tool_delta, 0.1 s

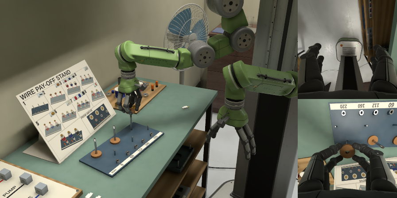R -96 633 1173, 0 100 0, -58 0 -81, 24, tips 19 -20 147, 18 20 146, -18 21 146, -18 -20 146. L 256 617 871, 0 100 0, -74 0 67, 126, tips 18 74 147, 18 -74 147, -18 -74 147, -18 74 147. Base. Camera 748, -1 45 89, 100 3 0

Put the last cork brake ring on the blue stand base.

R500500502500500500485t500503499i500496499m500496499r500503499 L500500500 B500500500
